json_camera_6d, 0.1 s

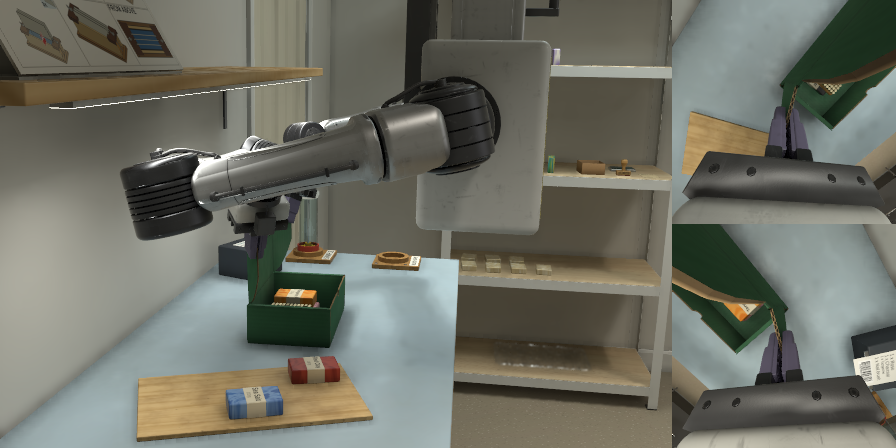R -108 -17 1679, -23 97 -9, -79 -13 60, 2. L -146 42 1392, -15 84 52, 92 -7 39, 2. Base. Camera 524, 2 -98 -21
{"right": {"position": [-0.108, -0.017, 1.679], "rotation": [-0.569, -0.214, -0.794, -0.789, -0.131, 0.601], "gripper": 0.002}, "left": {"position": [-0.146, 0.042, 1.392], "rotation": [-0.367, -0.537, 0.760, 0.918, -0.075, 0.390], "gripper": 0.002}, "base": [0.000, 0.000, 0.000]}

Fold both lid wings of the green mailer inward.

{"right": {"position": [-0.103, -0.016, 1.673], "rotation": [-0.688, -0.184, -0.702, -0.683, -0.165, 0.712], "gripper": 0.000}, "left": {"position": [-0.138, 0.041, 1.398], "rotation": [-0.504, -0.482, 0.717, 0.844, -0.098, 0.527], "gripper": 0.000}, "base": [0.000, 0.000, 0.000]}
